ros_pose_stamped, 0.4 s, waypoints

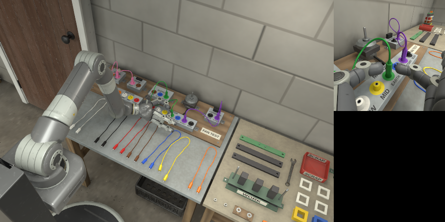R 715 -177 82, 57 -80 -17, -81 -58 0, 22, tips 0 -23 158, 30 110 168, 0 22 160, -30 109 169. Base. Camera -219 -559 1289, 59 25 -77, 46 -89 6
pose: {position: {x: 0.7149, y: -0.1768, z: 0.0819}, orientation: {x: 0.682, y: -0.349, z: 0.571, w: 0.295}}
gripper: {position: 0.0217}
thumb: {thumb_x: 0.0000, thumb_y: -0.0234, thumb_z: 0.1584}
index: {index_x: 0.0303, index_y: 0.1103, index_z: 0.1683}
middle: {middle_x: 0.0000, middle_y: 0.0216, middle_z: 0.1604}
ring: {ring_x: -0.0303, ring_y: 0.1091, ring_z: 0.1692}
base: {forward: 0.0000, left: 0.0000, turn_left: 0.000}

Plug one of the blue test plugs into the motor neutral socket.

pose: {position: {x: 0.6600, y: -0.1489, z: 0.1328}, orientation: {x: 0.727, y: -0.351, z: 0.497, w: 0.318}}
gripper: {position: 0.0227}
thumb: {thumb_x: 0.0000, thumb_y: -0.0241, thumb_z: 0.1577}
index: {index_x: 0.0303, index_y: 0.1246, index_z: 0.1568}
middle: {middle_x: 0.0000, middle_y: 0.0227, middle_z: 0.1602}
ring: {ring_x: -0.0303, ring_y: 0.1238, ring_z: 0.1574}
